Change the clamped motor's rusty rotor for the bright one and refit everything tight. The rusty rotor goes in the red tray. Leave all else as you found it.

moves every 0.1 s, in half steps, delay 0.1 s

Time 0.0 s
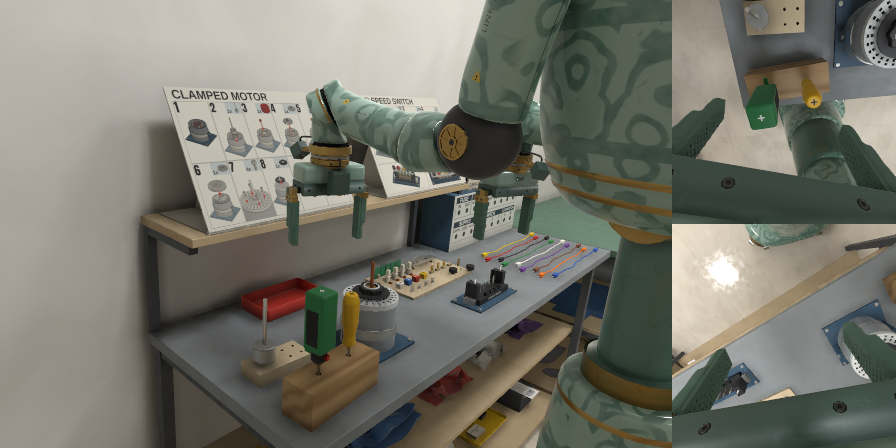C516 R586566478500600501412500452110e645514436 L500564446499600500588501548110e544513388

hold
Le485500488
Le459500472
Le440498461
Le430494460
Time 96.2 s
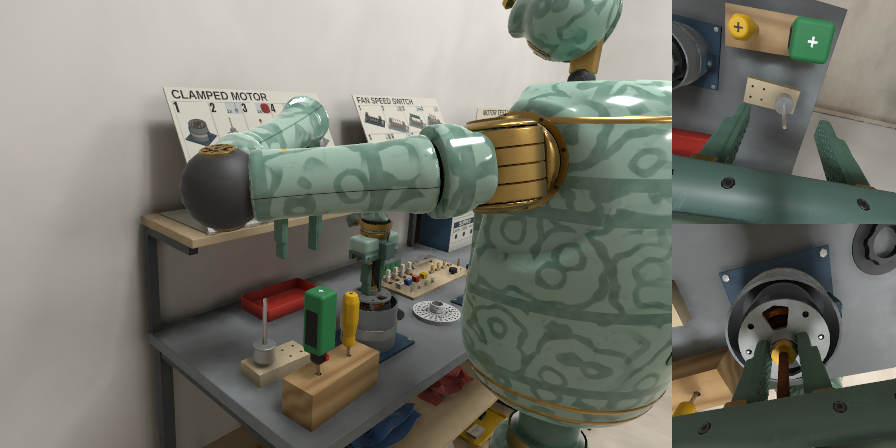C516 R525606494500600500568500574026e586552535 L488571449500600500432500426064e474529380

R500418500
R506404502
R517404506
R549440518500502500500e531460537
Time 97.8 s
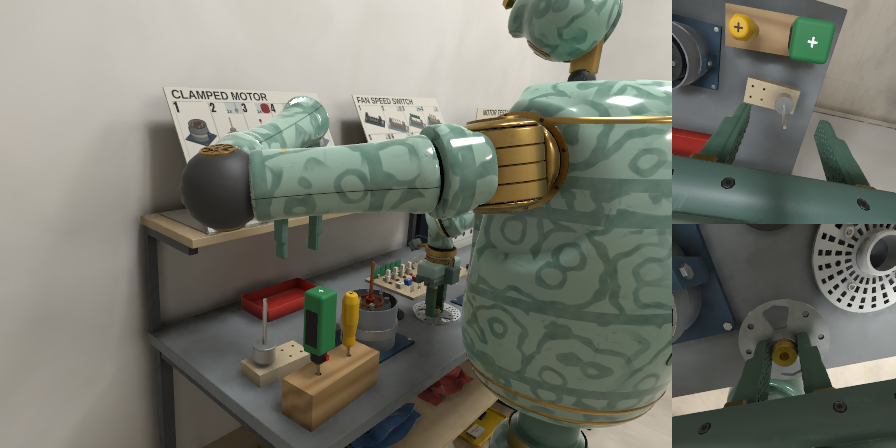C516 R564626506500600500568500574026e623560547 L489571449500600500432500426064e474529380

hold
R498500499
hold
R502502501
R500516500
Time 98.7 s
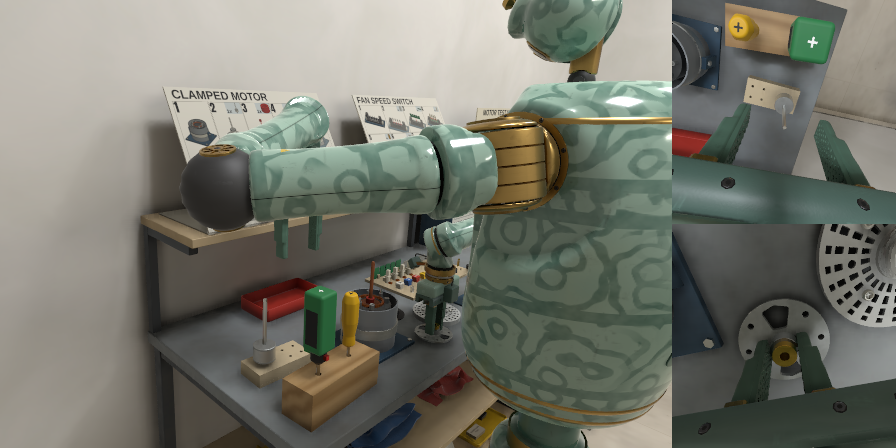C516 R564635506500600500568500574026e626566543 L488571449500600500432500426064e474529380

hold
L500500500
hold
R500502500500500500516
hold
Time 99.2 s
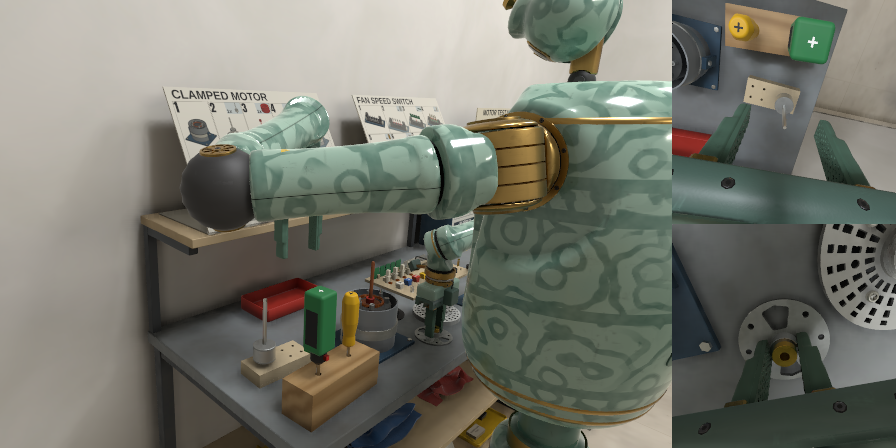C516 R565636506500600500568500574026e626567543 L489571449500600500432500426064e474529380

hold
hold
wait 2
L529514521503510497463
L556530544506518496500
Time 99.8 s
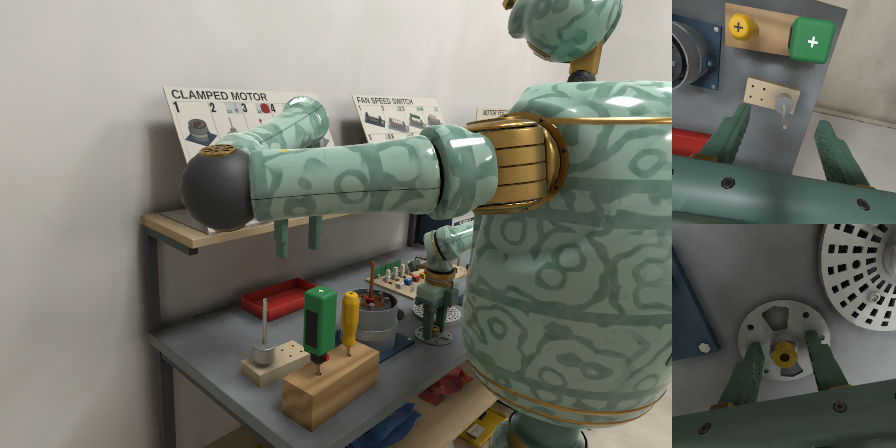C516 R565637506500600500568500574042e626567542 L488571449500600500432500426064e474529380

L575540551508518496500
L585540548511516500500
L589540543512512502500
L589538541513508505500e515550559
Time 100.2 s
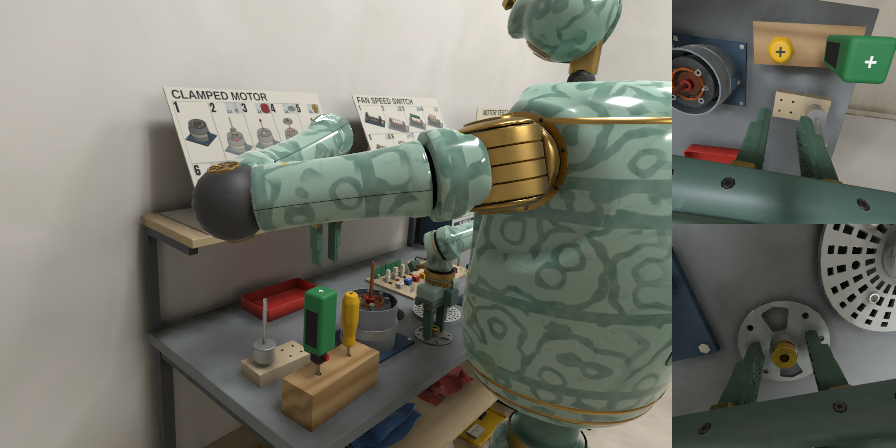C516 R565637506500600500568500574042e626567543 L503578459502600504424505435027e474537391

L588542545516504508500
L583542547517502511500
L576544555519498513500
L567546562519494518500
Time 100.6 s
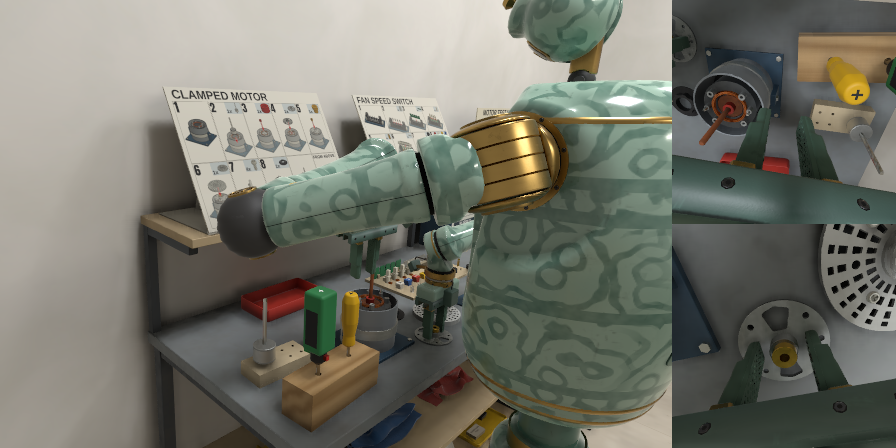C516 R565637506500600500568500574042e626567542 L520587468497599514421507439027e478546404

L546546574522488523500
L523544583523486525500e551546565
L496538582523484525500e546542549
L474530571520484526500e535530534
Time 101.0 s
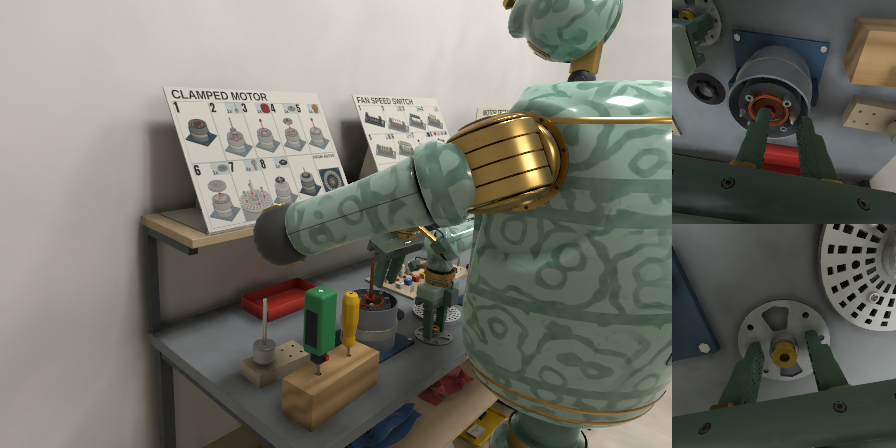C516 R565637506500600500568500574042e626567542 L531597484481594527425504434027e488555421

L466526552517486523500e525522520
L471524532514488520500
L484516515509492512500
hold
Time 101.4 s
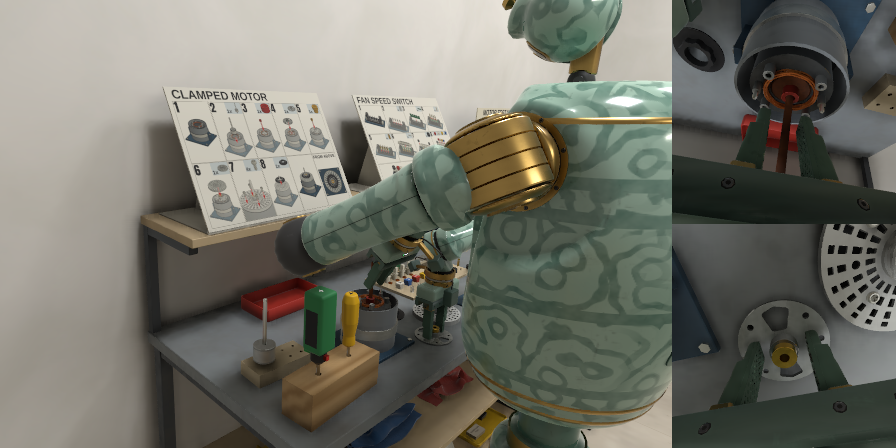C516 R565637506500600500568500574042e626567543 L525603495463586535432501427027e494561426

L496500501
hold
L498502499
L499512497
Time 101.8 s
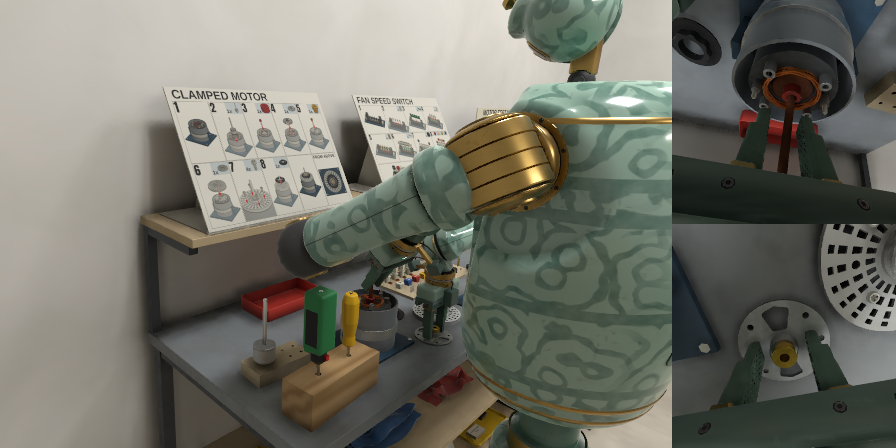C516 R565637506500600500568500574042e626567543 L524604496461585536433500426027e494561426

L499524496
L499526496
L499524496
L501520498
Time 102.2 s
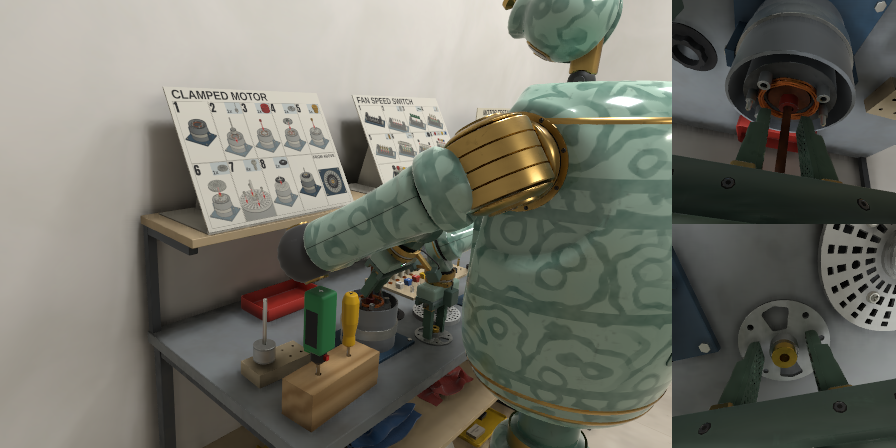C516 R565637506500600500568500574042e626567543 L524608495461585536433500426027e495563425

L501516498
hold
L500502500
hold
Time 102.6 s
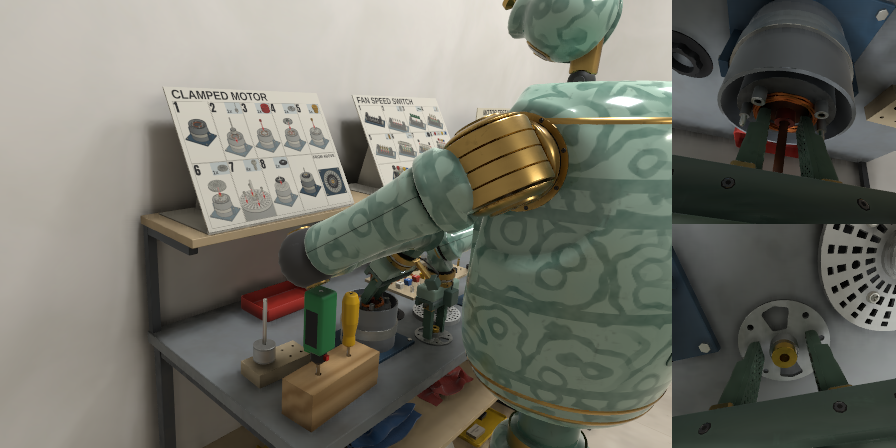C516 R565637506500600500568500574042e626567543 L524611495461585536433500426027e495564424

hold
L501498498500500500473
hold
hold
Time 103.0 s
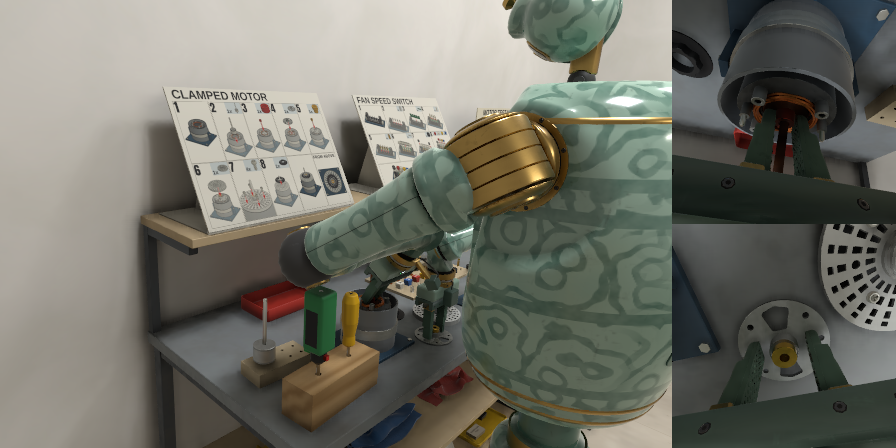C516 R565637506500600500568500574042e626567543 L524611495461585536433500426018e495564424

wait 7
L500480500
L500454500
L500428500
L500412500
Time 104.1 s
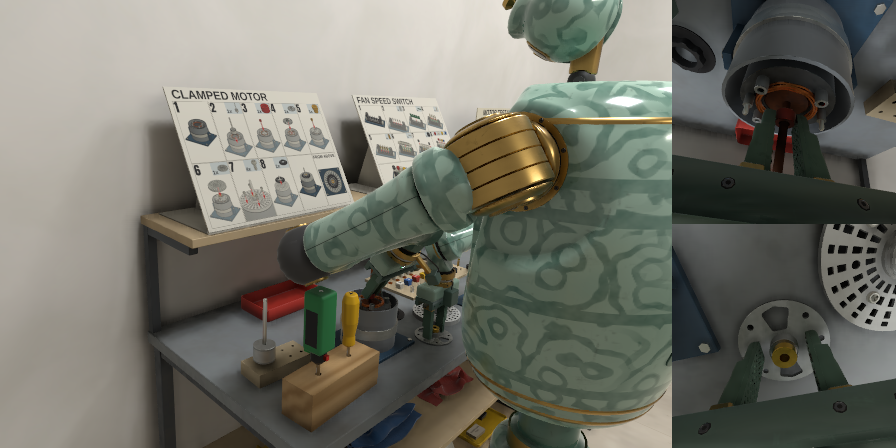C516 R565637506500600500568500574042e626567543 L524607495461585536433500426018e494563425

L498400499499498502500
L493398495499494502500
L473422480499480502500
L451452465498468499500
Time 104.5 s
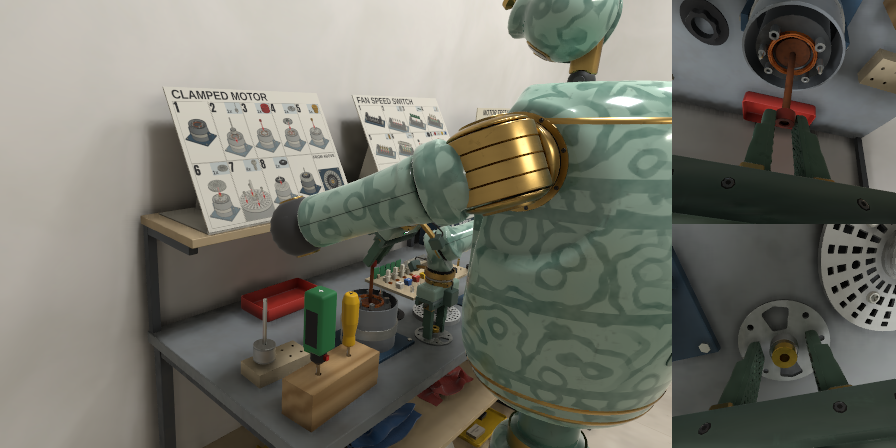C516 R565637506500600500568500574042e626567543 L524587495460585536434501425018e490551430

L434484453498462499500
L428504446498460499500e469476457
L427518444499460502500
L429522444499460502500
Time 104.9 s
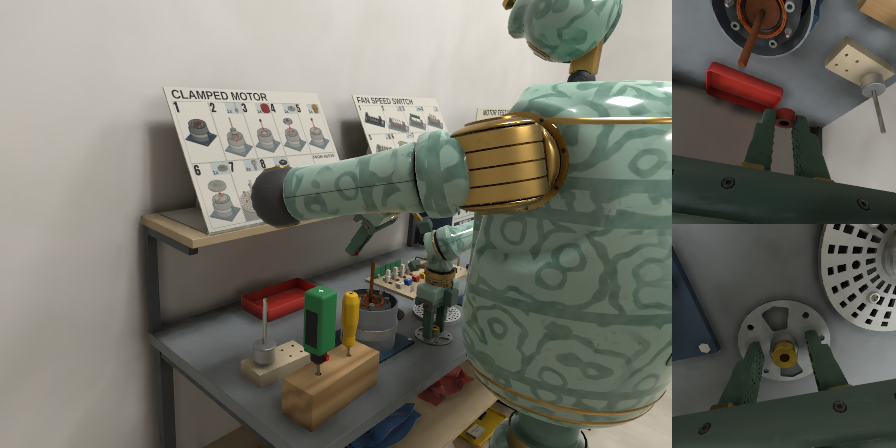C516 R565637506500600500568500574042e626567542 L512582486453585525454501411018e484541425

L430524447500462500500
L430524447498462499500
L431524445498460499500e485502448
L431524445499460502500
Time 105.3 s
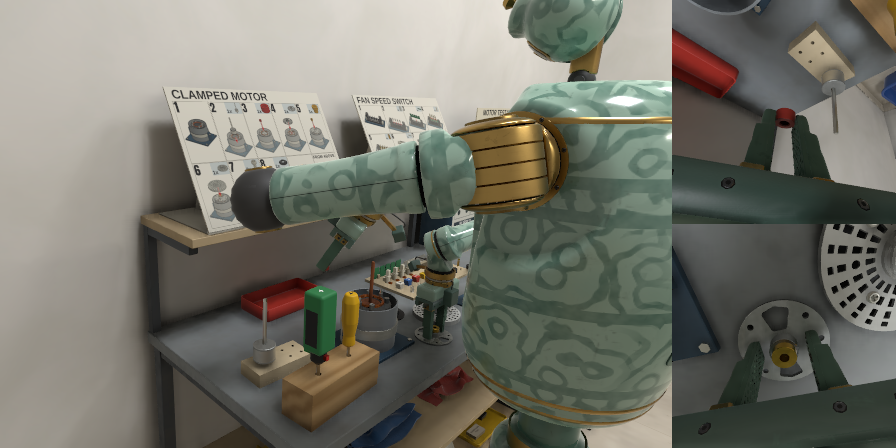C516 R565637506500600500568500574042e626567542 L497587475448585511481500402018e479540414

L432522448499462502500
L436520449500462500500
L444516454500462500500
L454510462499464502500
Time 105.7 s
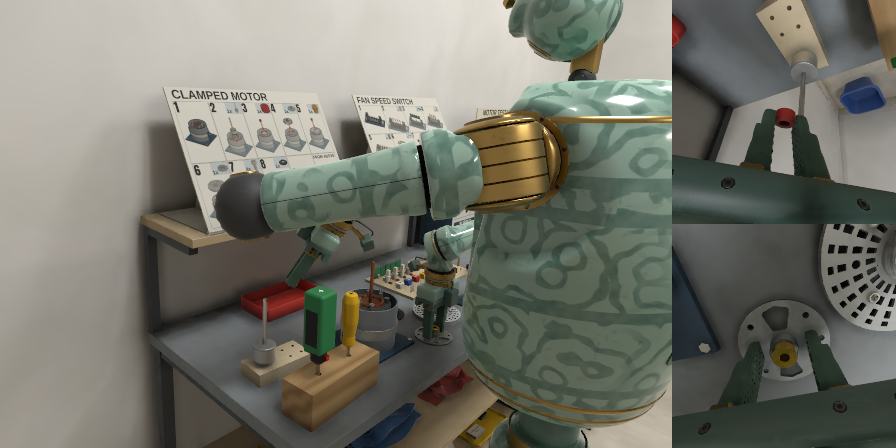C516 R565637506500600500568500574042e626567542 L482592464447585495509500400018e476540403

L476504479499478502500
L492500493500492500500
hold
hold
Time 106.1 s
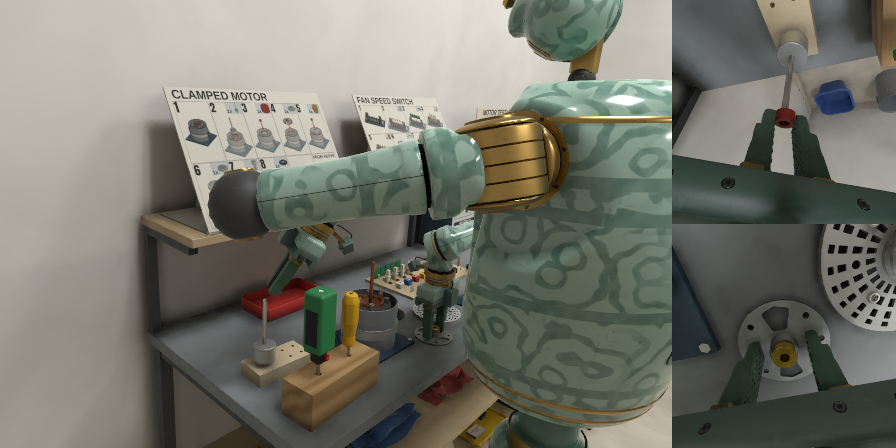C516 R565637506500600500568500574042e626567542 L476593458449585486526500403018e475539400

R498472499502496505488 L486502493
R496446501504494512500 L472506488
R488442504505488521500 L478508490
R481454506507484528500 L491508497
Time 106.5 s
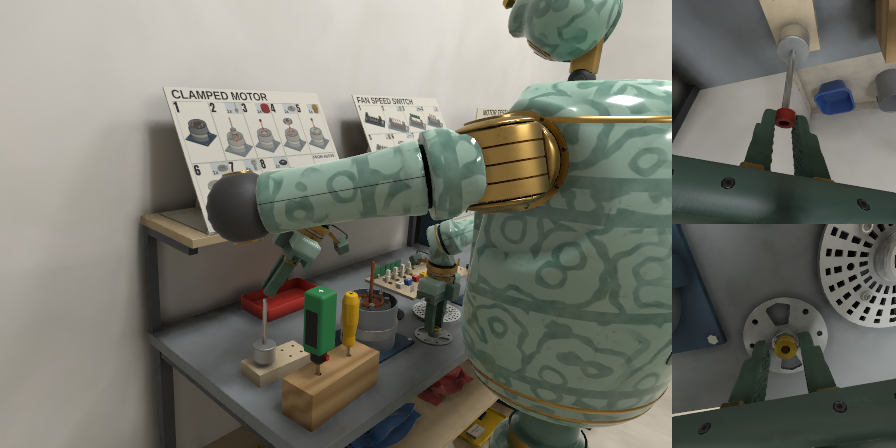C516 R564631506496600501566502575030e627565544 L473594457449585486526500403018e475540398

R475460506507484532500 L500510500
R472462507509484535500 L502512501
R468464506509484535500 L503512499
R466464505509484533500 L500510500
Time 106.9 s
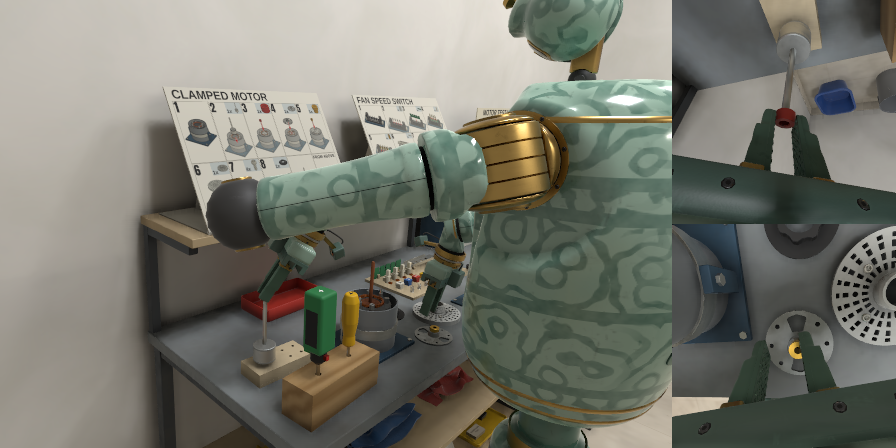C516 R559622508474596505555511583030e633562546 L472596457449585486526500403018e476541397

R464462504511484534500 L500506500
R465462502511486534500
R465462498510486536500 L503500499
R464462493510486536500
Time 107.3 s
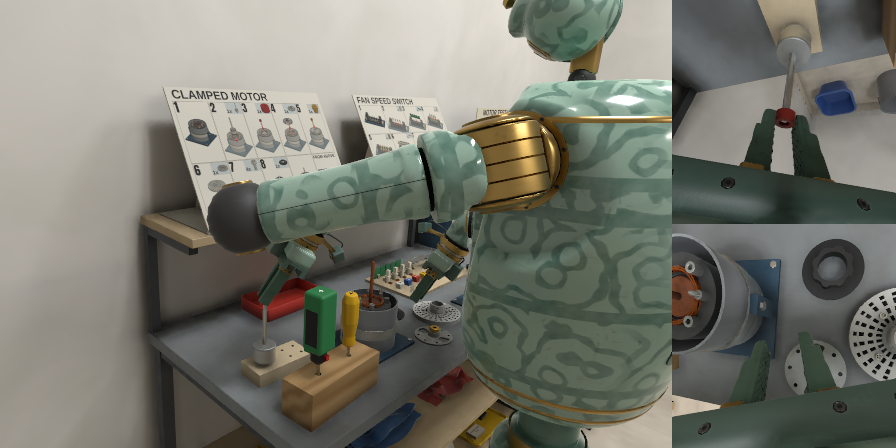C516 R552615508451587508542516589030e638562546 L472598457449585487526500403018e476542397

R464464489513486534500
R463468485513486534500
R461472478513486534500
R463476474514486533500
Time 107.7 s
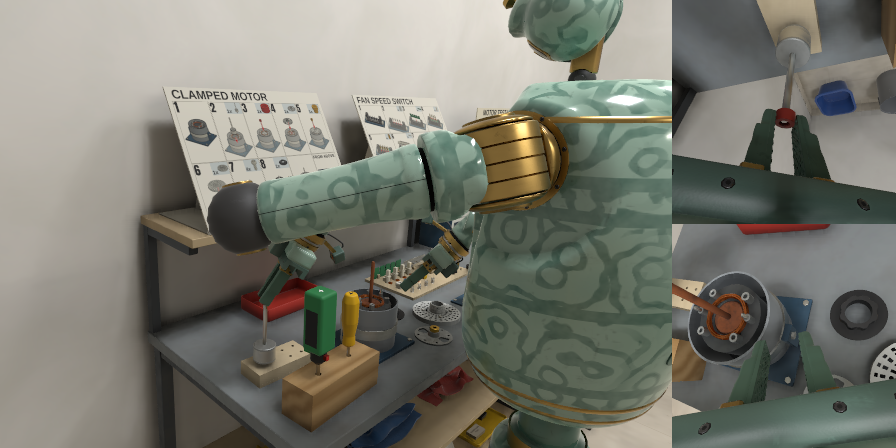C516 R544607507430571509529517594030e641563545 L472598457449585486526500403018e476542397

R465482468516488533500
R465486466516488533500
R468488465516488533500
R469488468516488533500
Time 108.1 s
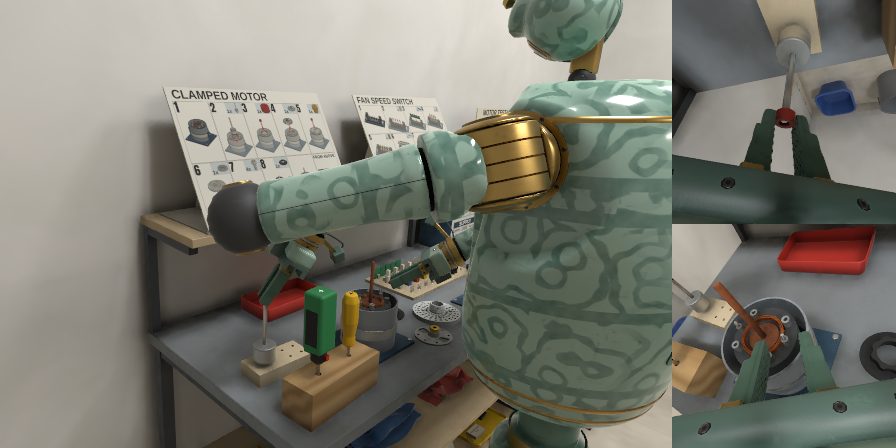C516 R536603500415552508516512598030e640569541 L472598457449585486526500403018e476542397

R472484473517488534500
R476482479519488530500
R487488489512492519500
hold
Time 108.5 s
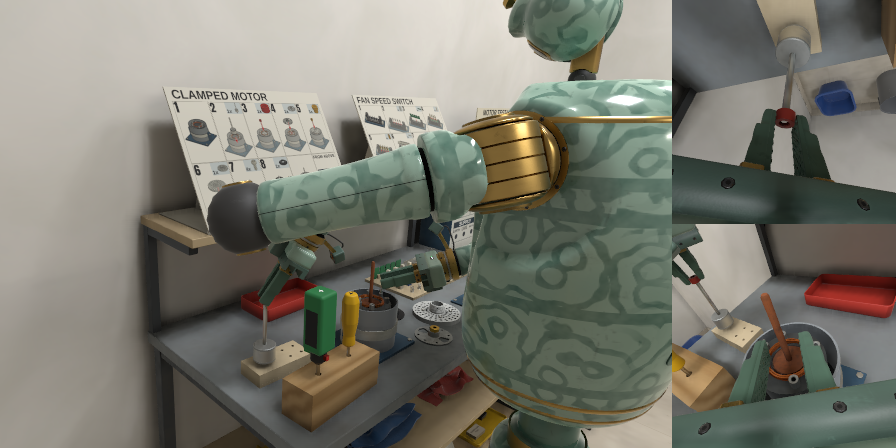C516 R530600495405530505506501600030e639574536 L472598457449585487526500403018e476542397

hold
hold
R501500498
R498502499 L500504500e503510499
